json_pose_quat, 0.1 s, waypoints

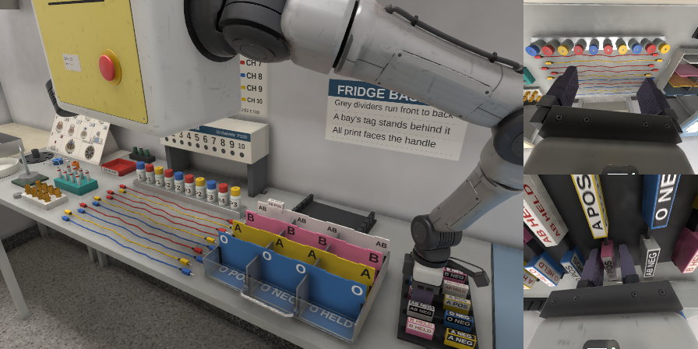R 340 -444 29, 0 0 -100, -97 -24 0, 27. L 393 369 310, 6 -6 -100, -6 -100 5, 94. Base. Camera -354 -528 609, 72 56 -41, 61 -79 -1
{"right": {"position": [0.340, -0.444, 0.029], "rotation": [0.001, -0.787, 0.617, 0.000], "gripper": 0.027}, "left": {"position": [0.393, 0.369, 0.310], "rotation": [0.028, 0.999, -0.030, 0.029], "gripper": 0.094}, "base": [0.000, 0.000, 0.000]}

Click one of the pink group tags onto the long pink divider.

{"right": {"position": [0.340, -0.443, 0.029], "gripper": 0.000}, "base": [0.000, 0.000, 0.001]}
